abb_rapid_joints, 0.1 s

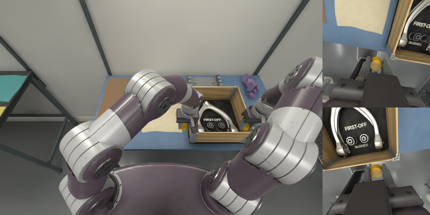R joints 38 22 33 95 1 30 -39, 358 -417 215, 0 1 -100, 0 -100 -1, 33. L joints -46 27 36 78 -1 39 46, 359 -115 214, 0 1 -100, 0 -100 -1, 33. Torso joints 826. Base. Head 0 56. Camera 13 -2 890, 56 0 -83, 0 -100 0
T_ROB_R: MoveAbsJ [37.8,22.5,32.6,95.3,1.0,30.0,-38.8], vmax, fine, tool0;
T_ROB_R: g_MoveTo 32.6;
T_ROB_L: MoveAbsJ [-45.7,27.5,36.2,78.0,-0.9,38.9,46.2], vmax, fine, tool0;
T_ROB_L: g_MoveTo 32.7;
Set_torso [825.6];
Set_base [0.0,0.0,0.0];
Set_head [0.0,56.0];

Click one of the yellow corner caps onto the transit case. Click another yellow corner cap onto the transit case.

T_ROB_R: MoveAbsJ [42.6,27.2,30.5,89.5,0.1,33.0,-42.8], vmax, fine, tool0;
T_ROB_R: g_MoveTo 0.0;
T_ROB_L: MoveAbsJ [-48.7,32.2,33.6,72.8,-0.5,41.7,48.8], vmax, fine, tool0;
T_ROB_L: g_MoveTo 22.7;
Set_base [0.1,-0.1,0.0];
